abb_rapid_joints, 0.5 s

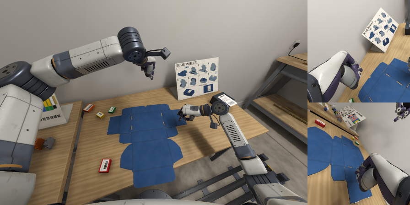R joints 17 32 -10 105 80 -76 -48, 503 -166 95, 12 31 -94, 32 89 33, 0, tips 21 44 80, 17 48 125, 6 44 74, -10 40 66, -22 39 60. L joints 97 27 -79 102 63 -78 60, 589 12 337, 10 -6 -99, -96 27 -12, 0, tips 21 -44 81, 18 -48 125, 6 -43 75, -10 -40 66, -22 -39 59. Torso joints 682. Base. Head 0 45. Camera 131 -1 616, 71 0 -71, 0 -100 0
T_ROB_R: MoveAbsJ [17.0,32.3,-10.1,105.2,79.6,-75.9,-48.3], vmax, fine, tool0;
T_ROB_R: g_MoveTo 0.0;
T_ROB_R: Set_thumb [21.1,44.4,80.4];
T_ROB_R: Set_index [17.1,48.3,124.7];
T_ROB_R: Set_middle [6.0,43.5,74.3];
T_ROB_R: Set_ring [-10.3,39.9,66.5];
T_ROB_R: Set_little [-22.3,38.7,59.7];
T_ROB_L: MoveAbsJ [97.3,27.4,-79.1,101.7,62.6,-78.4,60.3], vmax, fine, tool0;
T_ROB_L: g_MoveTo 0.0;
T_ROB_L: Set_thumb [21.0,-44.3,80.5];
T_ROB_L: Set_index [17.5,-48.1,124.7];
T_ROB_L: Set_middle [6.0,-43.4,74.8];
T_ROB_L: Set_ring [-9.7,-40.2,66.4];
T_ROB_L: Set_little [-22.0,-38.7,59.5];
Set_torso [681.5];
Set_base [0.0,0.0,0.0];
Set_head [-0.1,45.0];

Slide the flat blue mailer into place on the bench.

T_ROB_R: MoveAbsJ [16.1,31.9,-10.5,104.1,79.2,-74.8,-50.0], vmax, fine, tool0;
T_ROB_R: Set_thumb [21.0,44.3,80.5];
T_ROB_R: Set_index [16.7,47.6,124.4];
T_ROB_R: Set_middle [6.1,43.5,74.2];
T_ROB_R: Set_ring [-10.3,39.9,66.4];
T_ROB_R: Set_little [-21.7,38.9,60.2];
T_ROB_L: MoveAbsJ [84.7,47.9,-82.2,108.9,59.6,-53.9,41.8], vmax, fine, tool0;
T_ROB_L: Set_thumb [20.7,-43.8,80.6];
T_ROB_L: Set_index [17.4,-48.6,124.9];
T_ROB_L: Set_middle [6.0,-43.4,74.7];
T_ROB_L: Set_ring [-9.5,-40.4,66.9];
T_ROB_L: Set_little [-22.0,-38.7,59.4];
Set_torso [677.5];
Set_base [0.0,0.1,0.0];
